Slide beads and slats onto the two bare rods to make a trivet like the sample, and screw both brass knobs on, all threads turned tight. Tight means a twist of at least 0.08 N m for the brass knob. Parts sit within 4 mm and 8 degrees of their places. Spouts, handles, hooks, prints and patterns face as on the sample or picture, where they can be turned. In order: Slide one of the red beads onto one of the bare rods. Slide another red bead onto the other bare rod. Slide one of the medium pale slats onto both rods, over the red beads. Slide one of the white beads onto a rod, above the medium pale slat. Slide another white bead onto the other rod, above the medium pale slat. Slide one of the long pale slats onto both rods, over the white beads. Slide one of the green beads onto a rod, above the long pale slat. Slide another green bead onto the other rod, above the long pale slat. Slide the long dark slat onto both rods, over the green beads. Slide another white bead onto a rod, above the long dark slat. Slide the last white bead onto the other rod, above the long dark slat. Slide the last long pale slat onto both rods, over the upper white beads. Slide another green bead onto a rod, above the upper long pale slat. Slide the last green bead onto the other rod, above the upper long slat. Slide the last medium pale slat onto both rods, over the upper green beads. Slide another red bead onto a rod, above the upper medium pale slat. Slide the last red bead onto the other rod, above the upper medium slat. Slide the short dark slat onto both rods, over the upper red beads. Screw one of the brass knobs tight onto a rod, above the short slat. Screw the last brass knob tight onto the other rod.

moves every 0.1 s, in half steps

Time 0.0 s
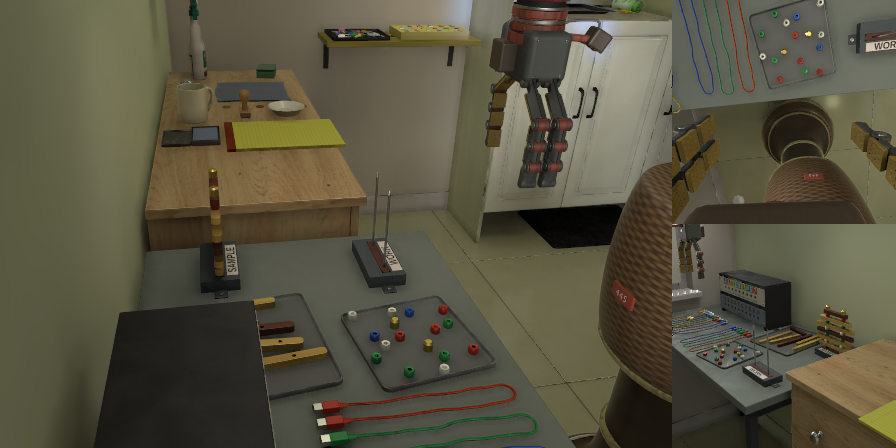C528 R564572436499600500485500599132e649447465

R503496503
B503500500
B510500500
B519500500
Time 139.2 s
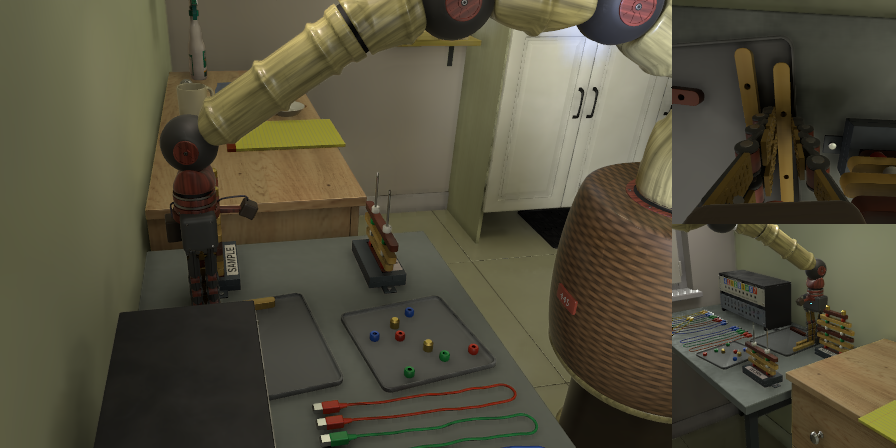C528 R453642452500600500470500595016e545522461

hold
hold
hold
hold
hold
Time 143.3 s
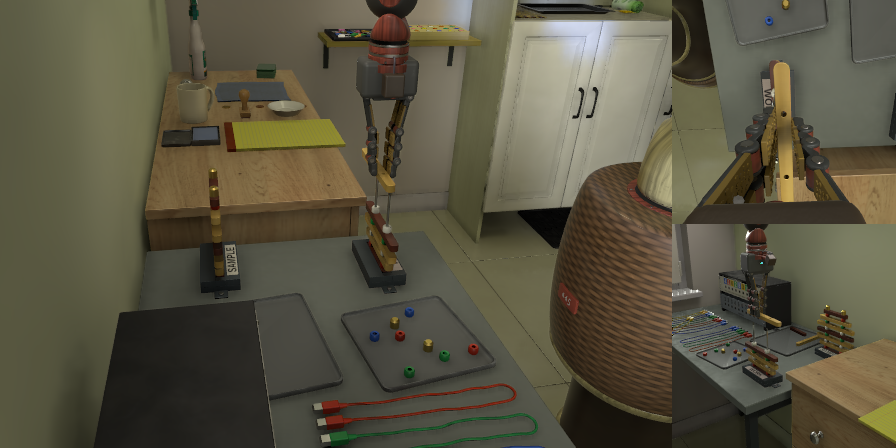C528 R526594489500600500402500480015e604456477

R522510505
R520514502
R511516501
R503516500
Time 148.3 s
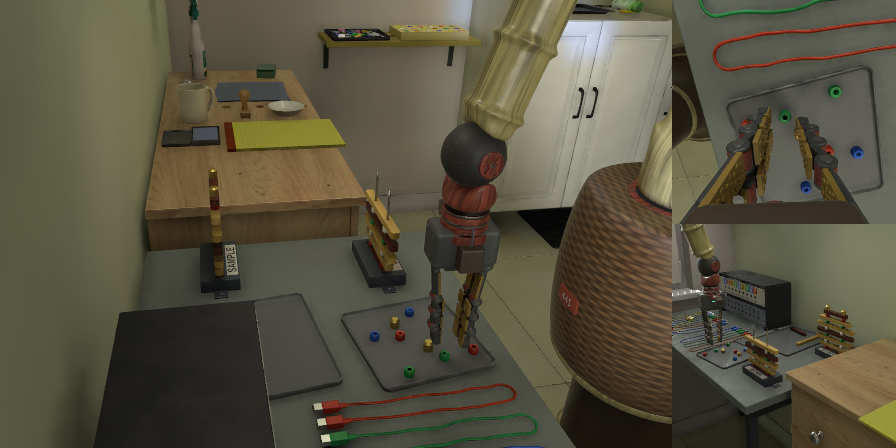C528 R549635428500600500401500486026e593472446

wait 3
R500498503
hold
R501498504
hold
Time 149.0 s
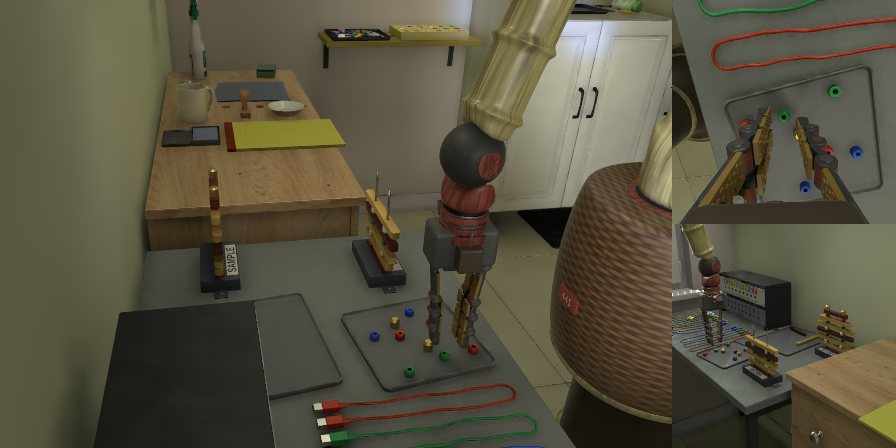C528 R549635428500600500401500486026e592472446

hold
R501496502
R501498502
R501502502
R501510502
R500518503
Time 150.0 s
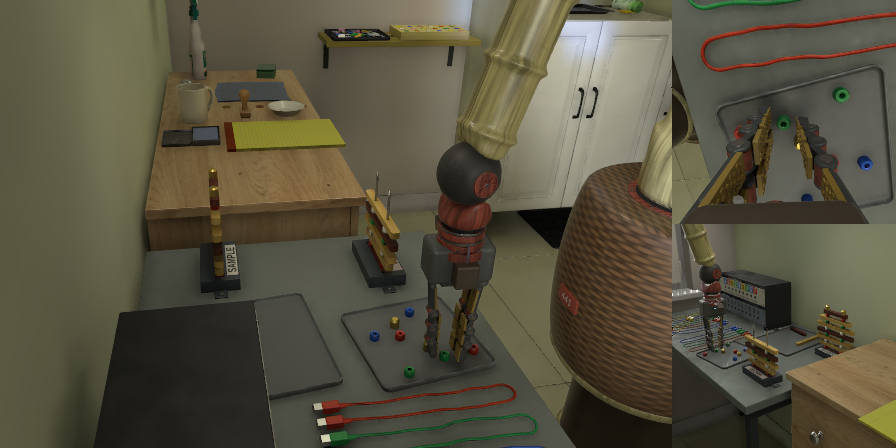C528 R549642428500600500401500486026e588477445

R503504503
R503500503
hold
R501498502500502500474
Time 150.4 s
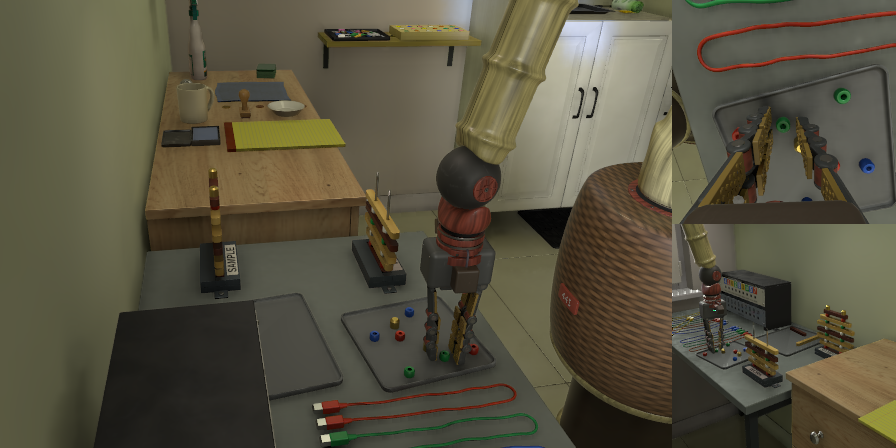C528 R549643428500600500401500486026e588478445

hold
hold
hold
hold
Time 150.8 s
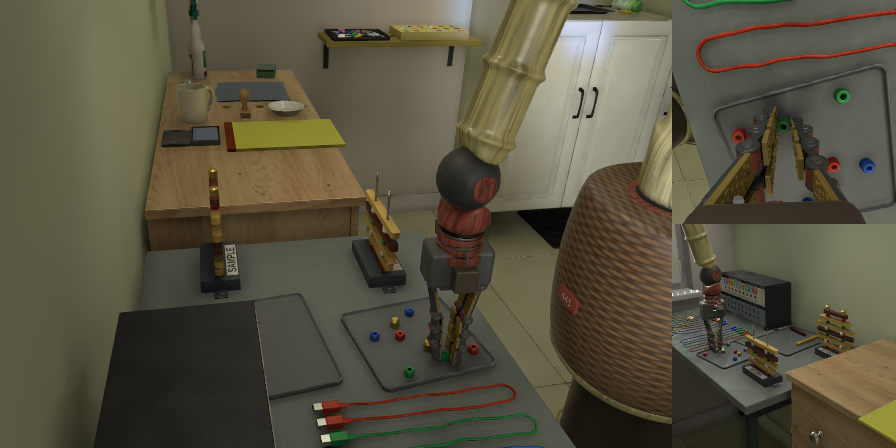C528 R549643428500600500401500487014e587478445

hold
hold
hold
hold
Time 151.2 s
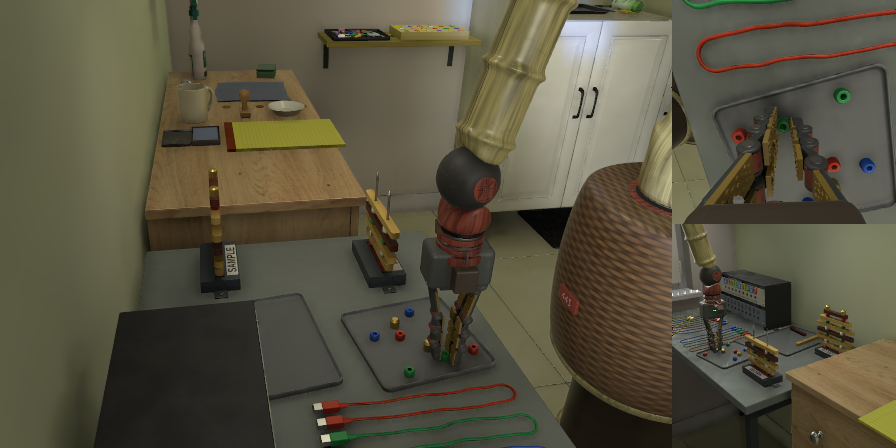C528 R549643428500600500401500487013e587478445

hold
R501484502
R501468502
R501442504500504500500
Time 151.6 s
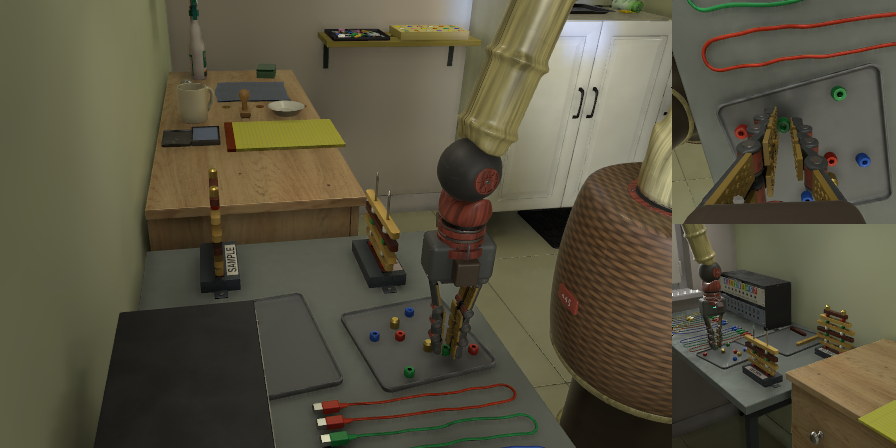C528 R549640428500600500401500487013e589476445

R501424507500510500500
R497418513500520500500
R495426517500530500500
R494434521500536500500
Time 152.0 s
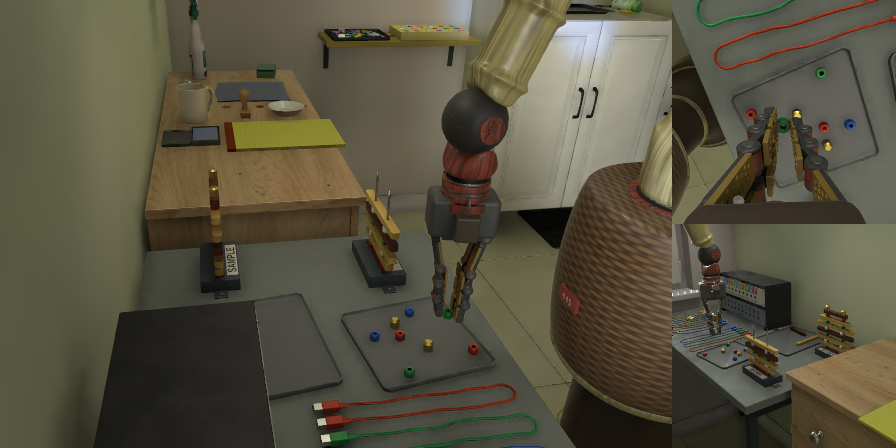C528 R548623431499600500400499504013e599466450

R492438525502538499500
R490440529502538499500
R491444533500538500500
R490448539500538500500
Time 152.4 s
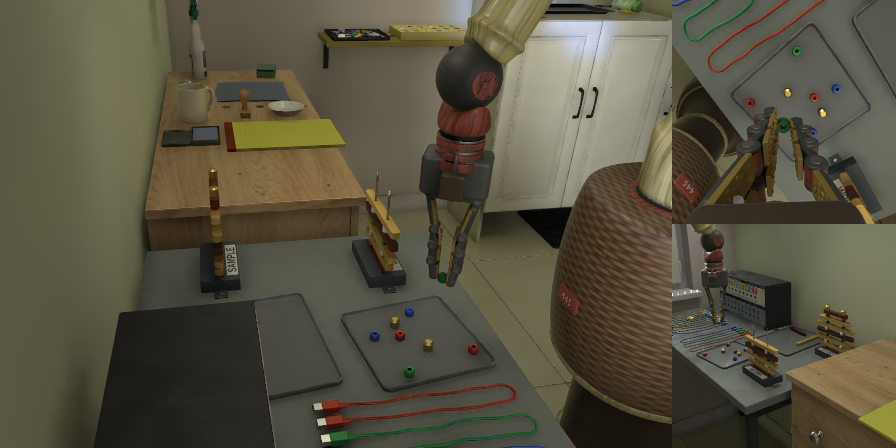C528 R546611437500600500405500532013e606459456

R490452544500538500500
R485456548502538499500
R484460549502538499500
R483464552502536499500
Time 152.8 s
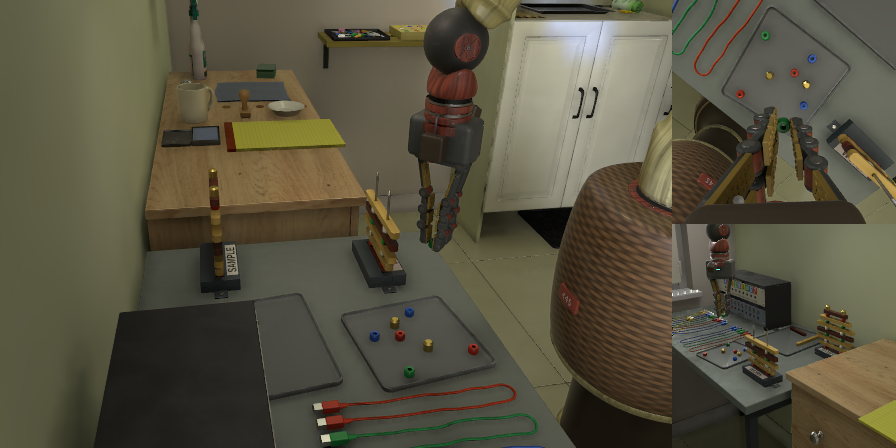C528 R543603447500600499418501557013e610456461

R483468555501536502500
R484472557501538502500
R484474557501538502500
R483476558502538499500
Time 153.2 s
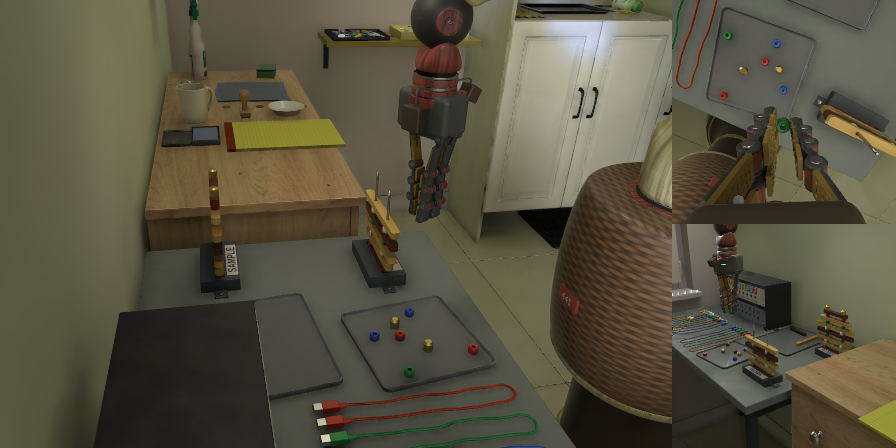C528 R539598457500600500434500575013e612454466

R481476559502538499500
R481478559500538500500
R482478561501536502500
R482478561503536500500
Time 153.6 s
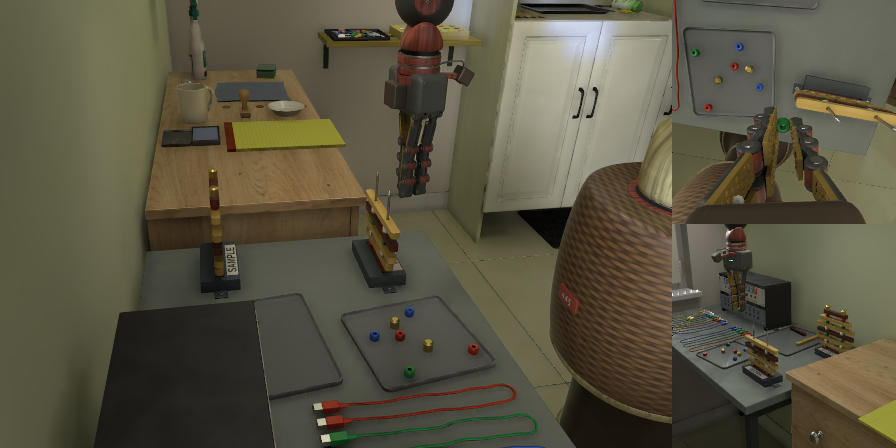C528 R534593471500600499460500592013e612453470

R482478561503536500500
R479482566500530500500
R479488569500522500500
R486504550
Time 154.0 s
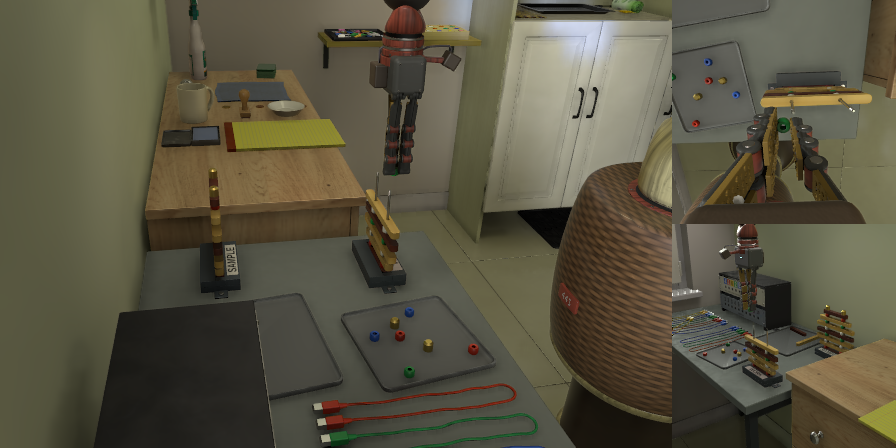C528 R530590483500600499478501598013e609454475

R496516524
R501512504
R503502497501500502500
hold
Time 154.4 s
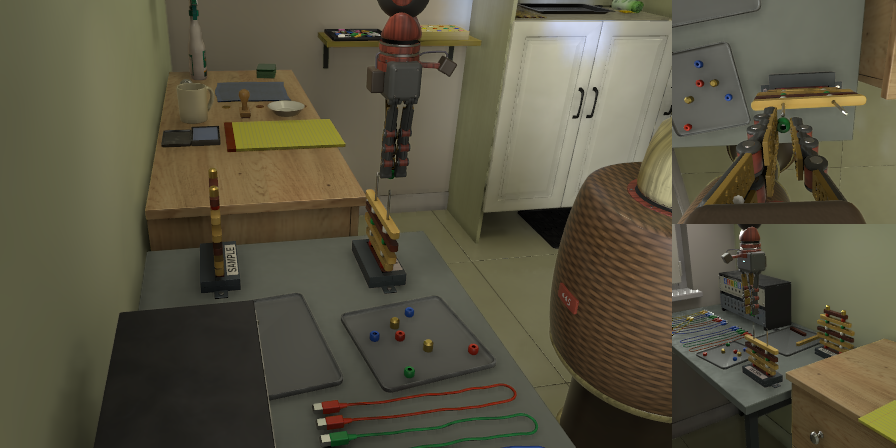C528 R529593486500600500480500598013e607455476

R503496500
hold
hold
R503508500
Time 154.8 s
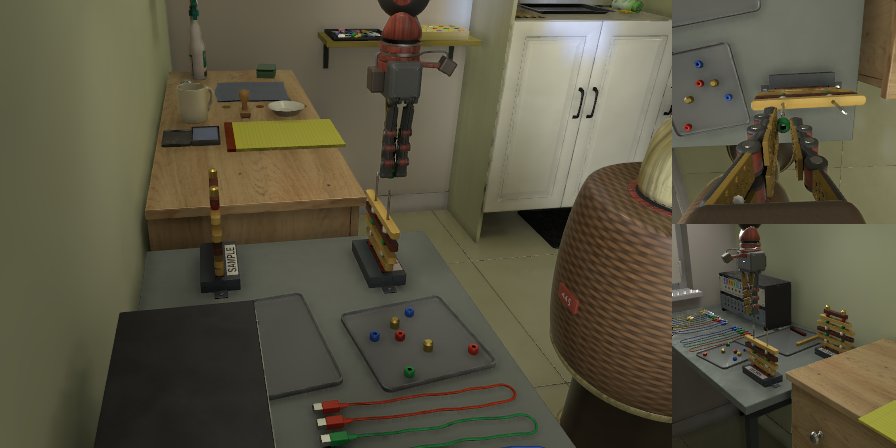C528 R529593487500600500480500598013e607455476

R503516500
R503522500
R501522502
R501520502
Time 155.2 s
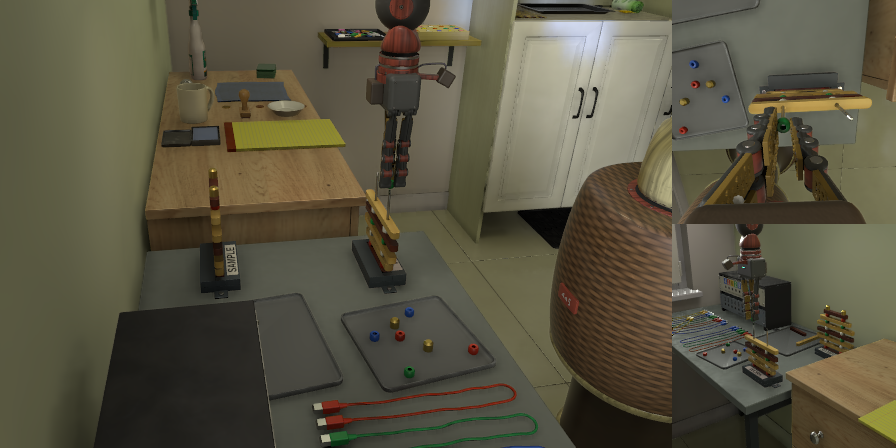C528 R529597487500600500480500598013e605456477

R503518500
R503526500
R504542499
R502548499
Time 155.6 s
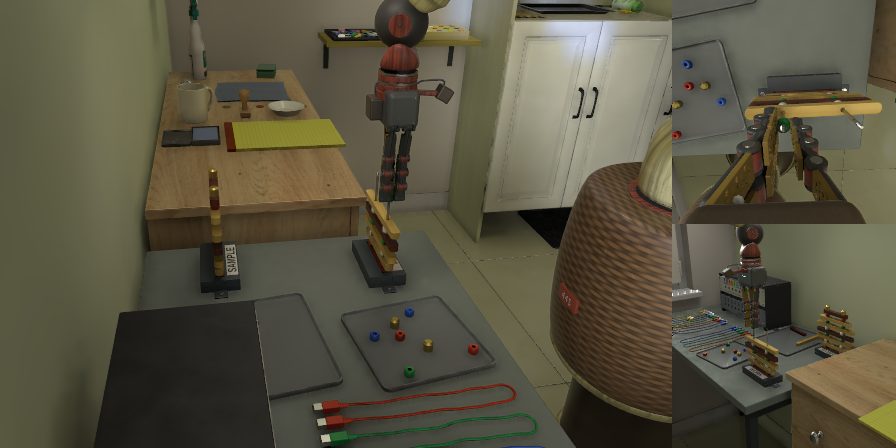C528 R529605486500600500480500598013e601459477

R500548500
R503538500
R503520500500500500513
R503506500
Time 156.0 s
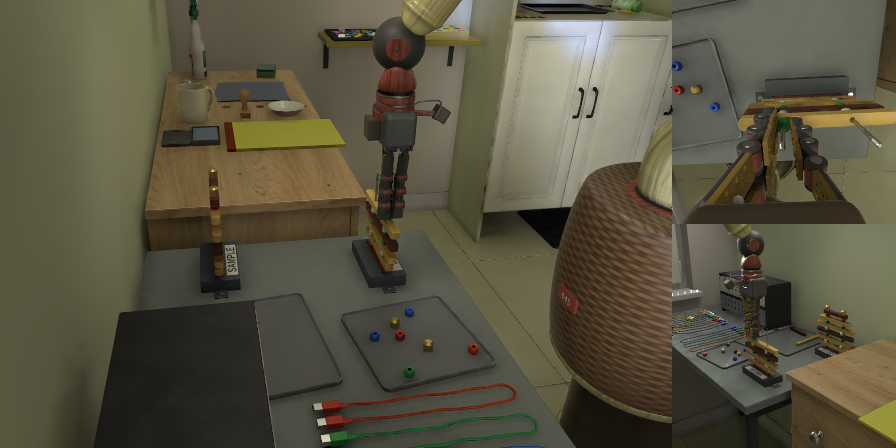C528 R529613487501600500480500598013e596463478

hold
hold
hold
hold
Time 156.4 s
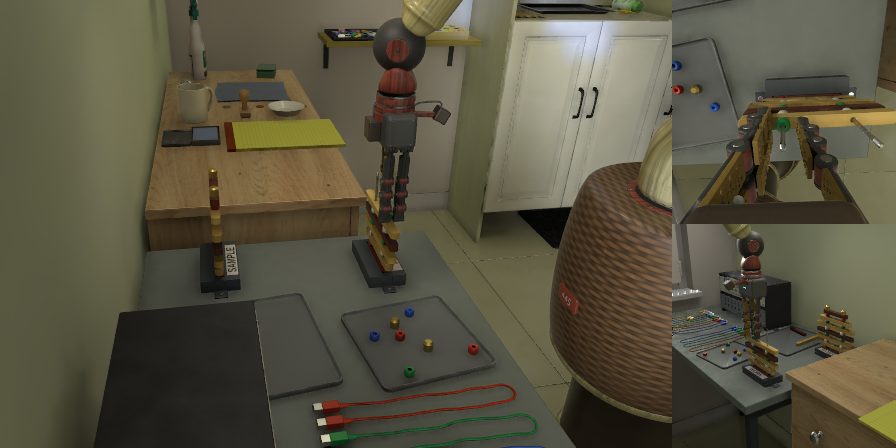C528 R529613487500600500480500598027e595463478

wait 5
R502496499
hold
hold
hold
R503484500
R503466500
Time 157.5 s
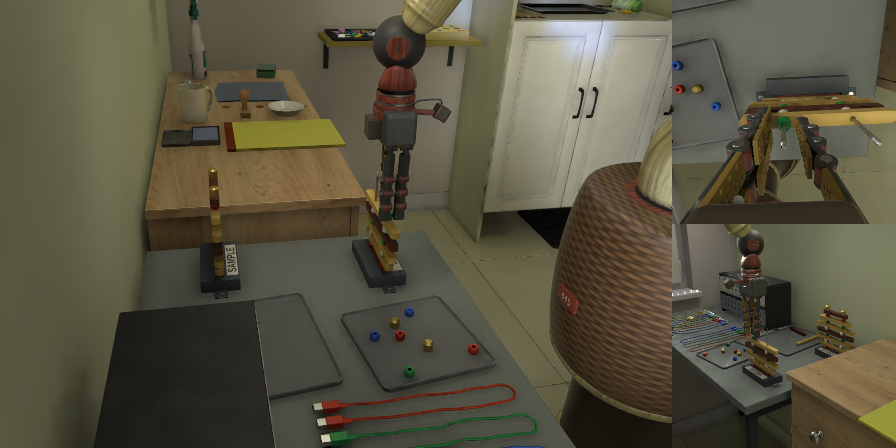C528 R529611486501600500480500598026e596463478

R503436500
R502414496
R504408471
R506420441500500500500
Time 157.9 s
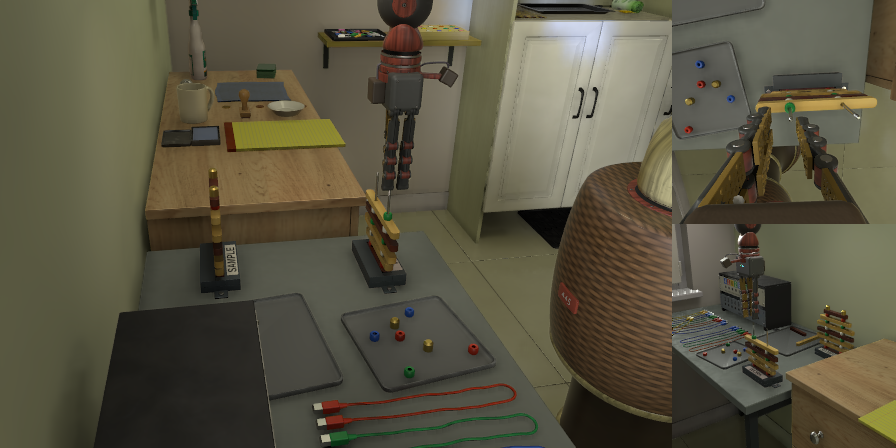C528 R530594482500600500480500598026e606456475

R508448411
R507476391
R511498383
R509506384
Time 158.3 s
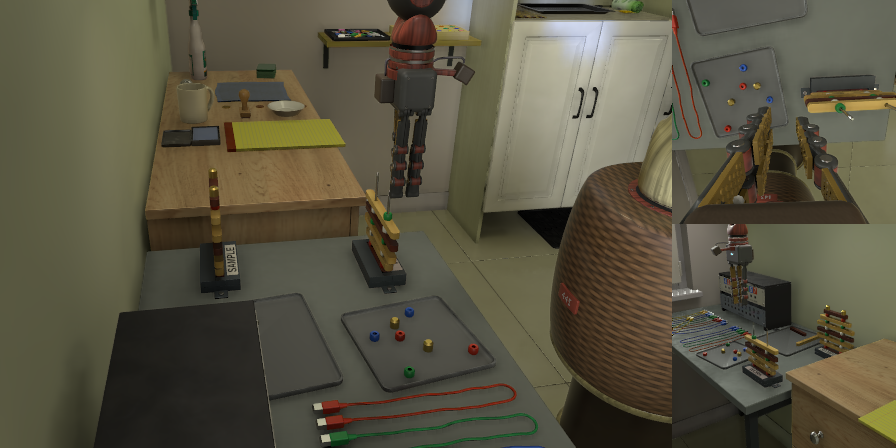C528 R531590460500600501480499598026e611453468

R512516387
R511526390
R512542395
R509554400
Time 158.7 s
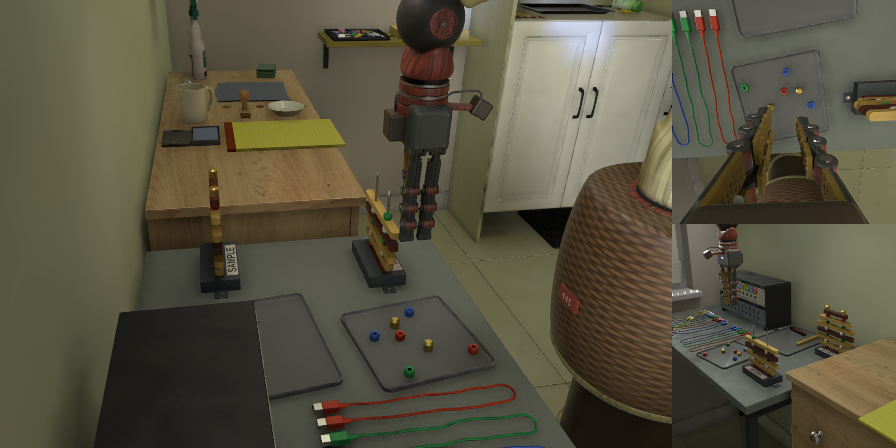C528 R533596439500600501480499598026e607456459

R506570412
R507582427498500501500
R509596444
R506602459
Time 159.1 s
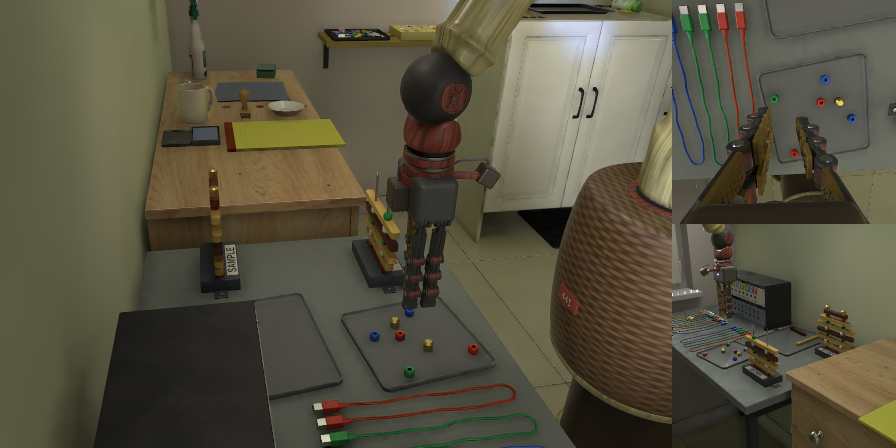C528 R534615421500600501480499598026e597464448

R504604476
R503594487
R503570497
R504544502
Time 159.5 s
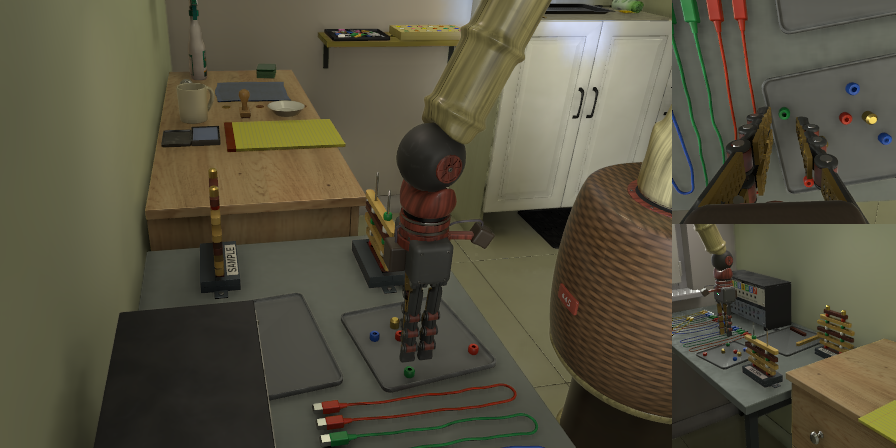C528 R534633418500600501480499598026e587476442

R503518503
R503504503
hold
hold
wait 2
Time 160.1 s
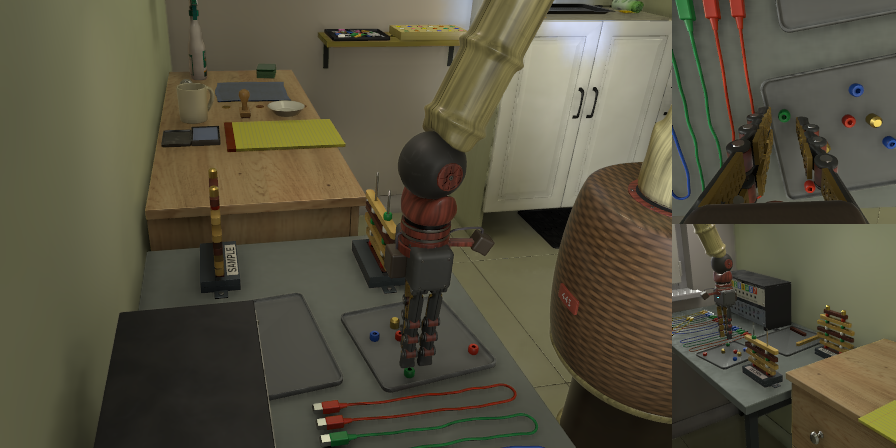C528 R534635418500600500480500598026e586477441

R500496503
hold
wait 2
R503504503
R503512503
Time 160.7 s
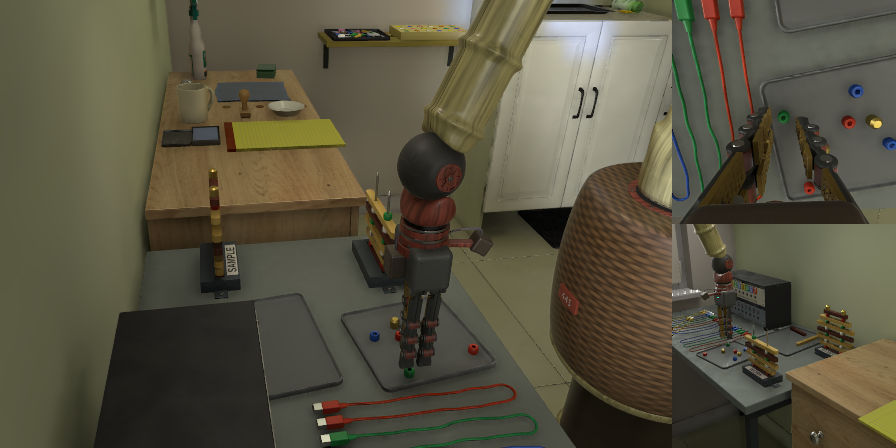C528 R534636419500600500480500598026e585477441

R504524505
R503530503
R505526503
R503516503
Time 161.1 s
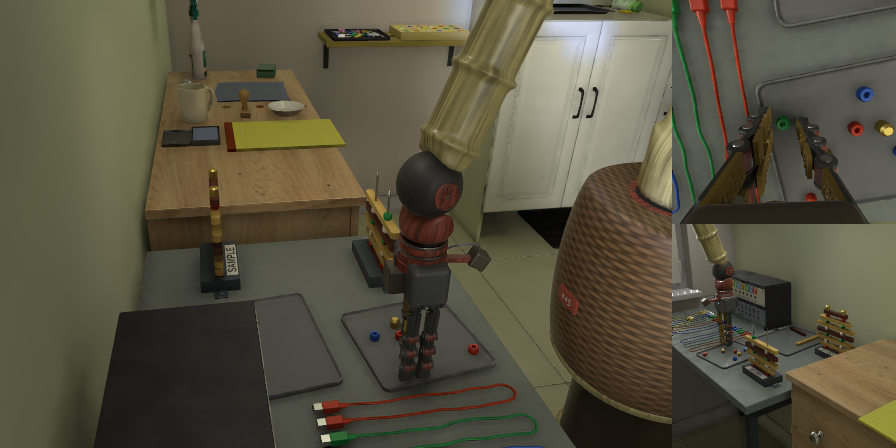C528 R535642419500600500480500598026e583481440

hold
R501500502
hold
R501496502500500500474
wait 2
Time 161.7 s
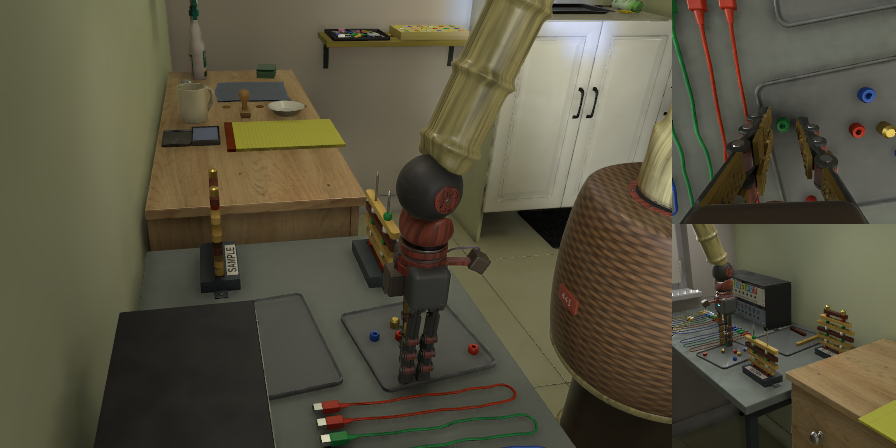C528 R535642419500600500480500598026e582482440

hold
hold
hold
hold
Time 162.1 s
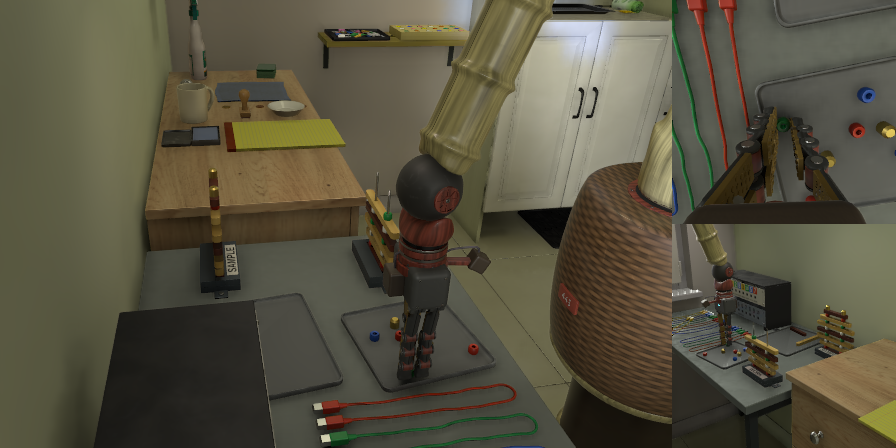C528 R535642419500600500480500598014e582482440

hold
hold
hold
hold
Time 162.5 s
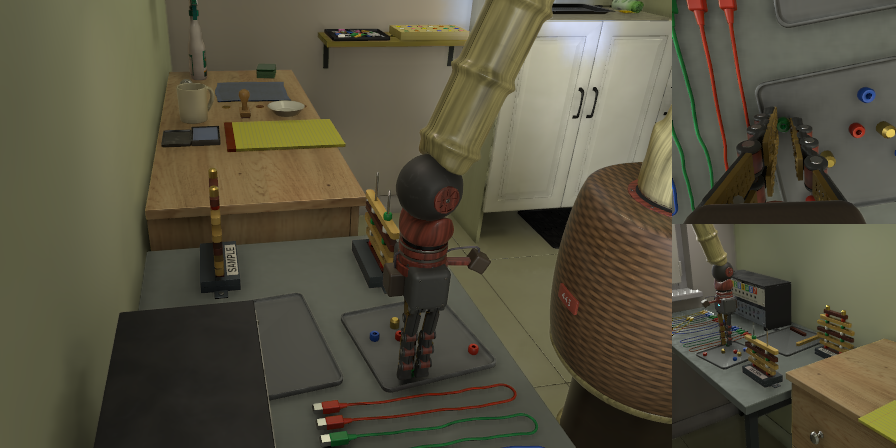C528 R535642419500600500480500598013e582482440

hold
R501484502
R501468502
R501440504
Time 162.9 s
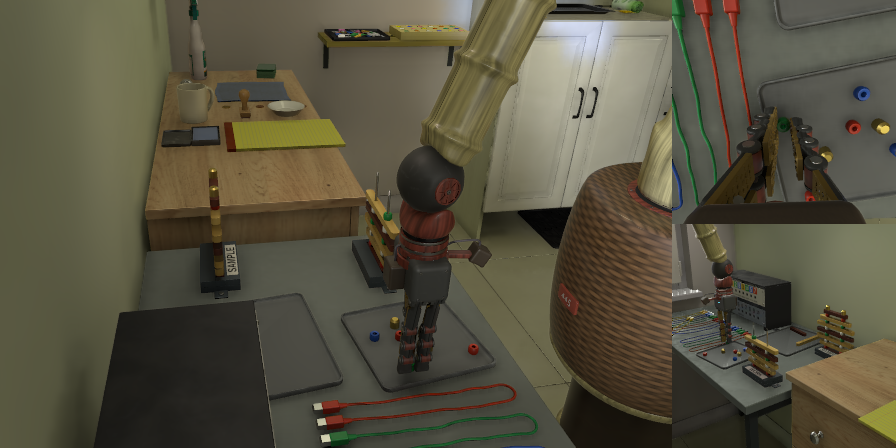C528 R535638419500600500480500598013e583480441

R502416509
R501398517
R499392527
R496394542
